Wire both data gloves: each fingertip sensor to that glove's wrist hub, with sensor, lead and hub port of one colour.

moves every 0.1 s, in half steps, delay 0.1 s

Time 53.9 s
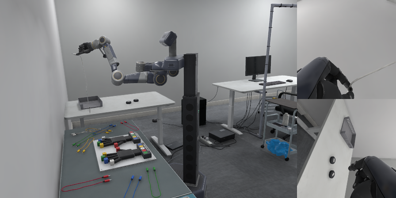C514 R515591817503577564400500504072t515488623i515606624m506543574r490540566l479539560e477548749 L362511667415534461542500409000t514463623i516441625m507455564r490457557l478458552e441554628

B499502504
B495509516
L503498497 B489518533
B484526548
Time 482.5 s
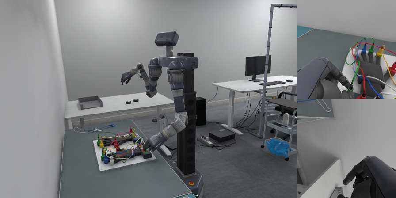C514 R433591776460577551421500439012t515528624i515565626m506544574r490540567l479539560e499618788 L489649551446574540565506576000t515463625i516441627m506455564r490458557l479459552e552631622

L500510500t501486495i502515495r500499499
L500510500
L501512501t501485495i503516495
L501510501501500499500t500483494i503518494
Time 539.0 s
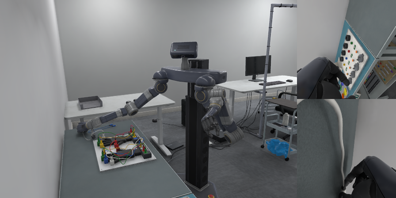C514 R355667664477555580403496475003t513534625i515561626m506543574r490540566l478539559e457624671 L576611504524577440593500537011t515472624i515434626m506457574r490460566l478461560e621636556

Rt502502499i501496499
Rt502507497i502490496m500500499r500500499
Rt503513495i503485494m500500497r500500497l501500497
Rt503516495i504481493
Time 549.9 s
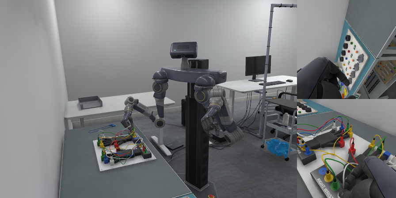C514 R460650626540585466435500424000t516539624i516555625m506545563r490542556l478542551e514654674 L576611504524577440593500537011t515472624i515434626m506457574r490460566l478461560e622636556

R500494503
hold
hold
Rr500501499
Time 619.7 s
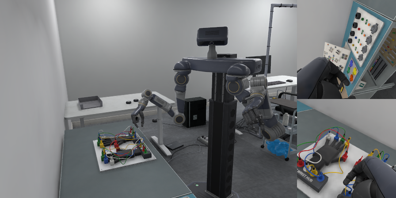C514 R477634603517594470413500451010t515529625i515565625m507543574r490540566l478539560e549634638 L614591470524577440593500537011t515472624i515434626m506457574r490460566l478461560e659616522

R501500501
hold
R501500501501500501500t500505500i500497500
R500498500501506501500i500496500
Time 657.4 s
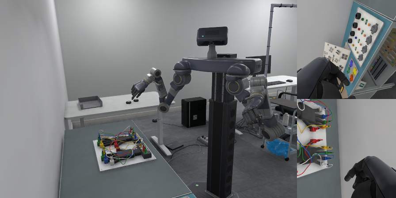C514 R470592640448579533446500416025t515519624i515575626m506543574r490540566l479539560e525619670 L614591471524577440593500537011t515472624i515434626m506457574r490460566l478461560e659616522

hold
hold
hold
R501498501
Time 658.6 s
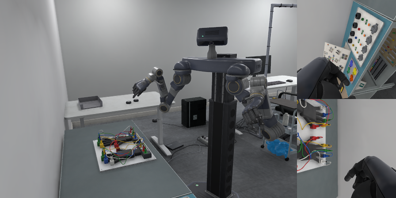C514 R471591642446577534446500416025t515519624i515575626m506543574r490540566l479539560e527619670 L614591470524577440593500537011t515472624i515434626m506457574r490460566l478461560e659616522

hold
hold
hold
hold
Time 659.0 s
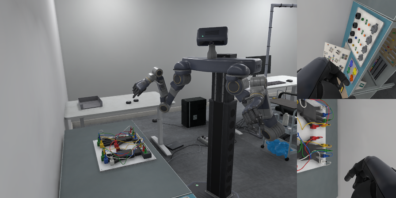C514 R471591642446577534446500416025t515519624i515575626m506543574r490540566l479539560e527619670 L614591470524577440593500537011t515472624i515434626m506457574r490460566l478461560e659616522

done
